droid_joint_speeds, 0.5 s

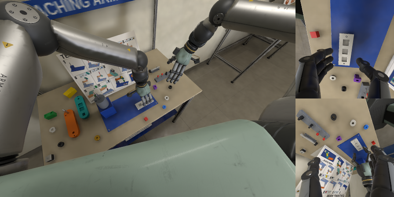R joints 112 61 -112 109 -63 21 -25, 524 -243 1048, 9 40 -91, -98 22 0, 126, tips 0 -75 145, 23 74 147, 0 74 147, -23 74 147. L joints 105 -4 -124 93 -52 13 27, 464 -66 904, -1 -3 -100, 94 33 -2, 59, tips 0 39 145, 23 -38 146, 0 -38 146, -23 -37 147. Torso joints 777. Base. Camera 120 -16 1487, 49 -11 -86, -22 -98 0

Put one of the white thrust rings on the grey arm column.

[0.00, 0.00, 0.00, -0.01, 0.00, 0.00, 0.00, 0.00, 0.000, 0.000, 0.000, 0.000, 0.000, 0.000, 0.000, 0.000, 0.000, 0.000, 0.000, 0.000, 0.00, 0.00, 0.00, -0.01, 0.00, 0.00, 0.00, 0.53, 0.000, 0.000, 0.000, 0.000, 0.000, 0.000, 0.000, 0.000, 0.000, 0.000, 0.000, 0.000, 0.000, 0.038, -0.118, 0.371]
